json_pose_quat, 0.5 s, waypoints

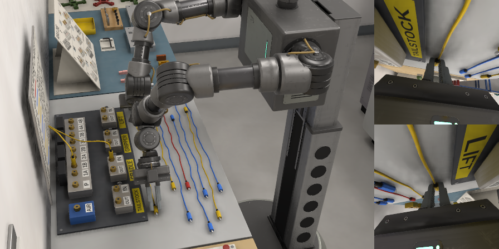R 510 -298 18, -1 -66 -76, 100 -1 0, 12. L 520 259 19, 1 66 -75, -100 2 0, 12. Base. Camera 686 1341 1135, -19 -78 -59, -97 23 1
{"right": {"position": [0.510, -0.298, 0.018], "rotation": [0.246, 0.667, 0.658, -0.248], "gripper": 0.012}, "left": {"position": [0.520, 0.259, 0.019], "rotation": [0.251, -0.657, 0.667, 0.246], "gripper": 0.012}, "base": [0.000, 0.000, 0.000]}

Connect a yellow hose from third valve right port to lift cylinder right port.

{"right": {"position": [0.531, -0.282, 0.153], "rotation": [0.117, 0.790, 0.601, -0.037], "gripper": 0.000}, "left": {"position": [0.582, 0.148, 0.181], "rotation": [0.129, -0.789, 0.599, 0.037], "gripper": 0.000}}
